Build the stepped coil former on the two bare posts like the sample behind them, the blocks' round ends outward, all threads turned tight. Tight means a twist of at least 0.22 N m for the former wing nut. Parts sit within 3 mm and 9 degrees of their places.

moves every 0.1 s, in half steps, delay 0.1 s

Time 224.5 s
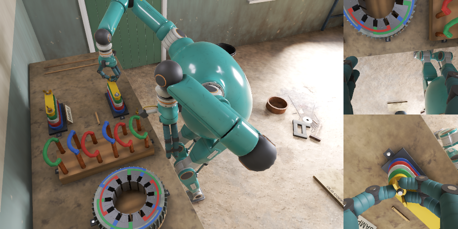C544 R429684503500600500597500476006t500485629i512505630m488511631e451605571 L503645378500600500476500597126t500575645i512426647m488426647e561620344

R498500497500544500500
R498500497500574500500
R498500497500556500500
R498500497500524500500
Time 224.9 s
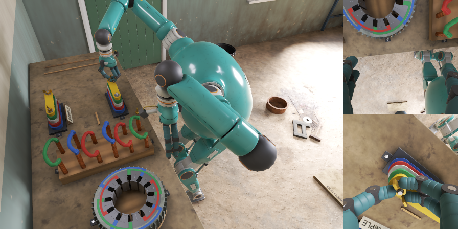C544 R429684503500600500584500445006t500485629i512505630m488511631e451604571 L503645378500600500476500597126t500575645i512426647m488426647e561620344

hold
Ri500490494m500479485
R496500498500506500500
R496500498500536500500
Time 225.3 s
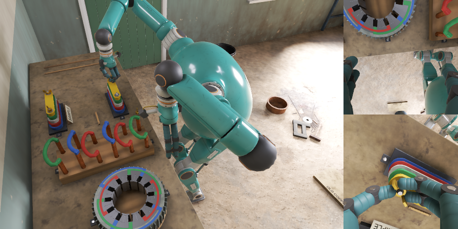C544 R429684503500600500581500441005t500485629i512504628m488511631e451604571 L503645378500600500476500597126t500575645i512426647m488426647e561620344

R496500498500562500500
R496500498500548500500
R496500498500520500500i500491495m500478484
hold
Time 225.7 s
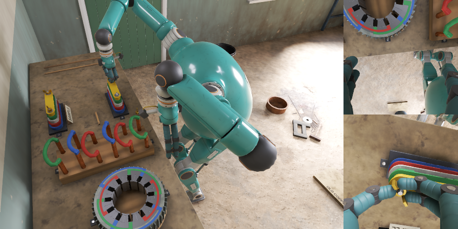C544 R429684503500600500560500420005t500485629i512504628m488511631e451603571 L504645378500600500476500597126t500575645i512426647m488426647e561620344

hold
R496500498500528500500e496506501
R496500498500548500500i500492496
R496500498500536500500
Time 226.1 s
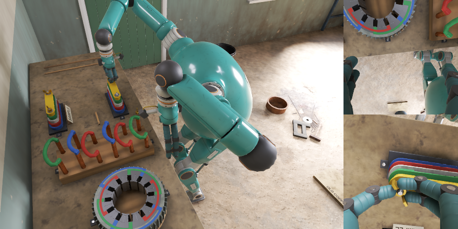C544 R429684502500600500550500413005t500485629i512503628m488511631e451604571 L503645378500600500476500597126t500575645i512426647m488426647e561620344

R496500498500516500500
hold
hold
R494500499499520498500i500494497m500477483
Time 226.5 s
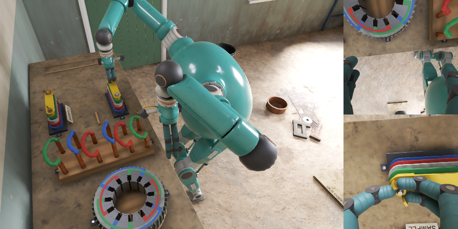C544 R429684502500600501540501409005t500485630i512503628m488511631e451604571 L503645378500600500476500597126t500575645i512426647m488426647e561620344

R494500499499534498500
R494500499500528500500
hold
hold
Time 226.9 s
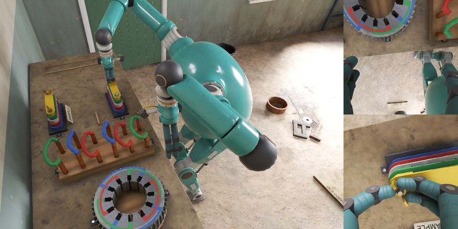C544 R429684502500600501526501403005t500485630i512503628m488512631e451604570 L504645378500600500476500597126t500575645i512426647m488426647e561620344

R494500499498516501500
R494500499498528501500
R494500499500524500500t500519487i500495498m500477482
hold
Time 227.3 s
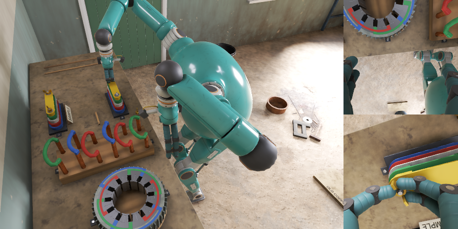C544 R429684502500600501515501401005t500485630i512502628m488512632e451603570 L504645378500600500476500597126t500575645i512426647m488426647e561620344

hold
R494502499498514501500i500497499m500476481
R494502499498524501500
R494502499498518501500
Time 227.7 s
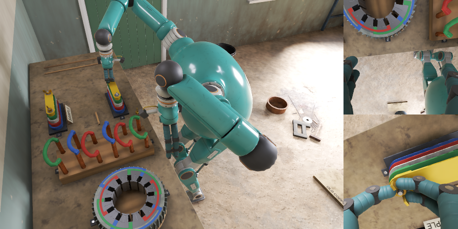C544 R429684502500600501508501400005t500485629i512501628m488513632e451603570 L504645378500600500476500597126t500575645i512426647m488426647e561620344

hold
Ri500500501m500474480
hold
Rt500515490m500480487
R492500498t500505497i500500499m500492496
R492498498t500499500i500501500m500500501
Rt500498500i500503500m500501500
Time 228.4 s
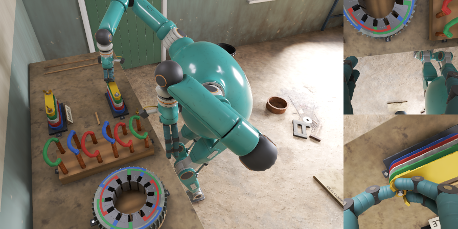C544 R430684502500600501503501400006t500485629i512500628m488514632e451603570 L504645378500600500476500597126t500575645i512426647m488426647e561620344

Rt500497500i500504501m500502500
R493500500500502500500t500496500i500506501m500503499
Rt500489499i500523502m500510498
R496490501t500490500i500526502m500511497
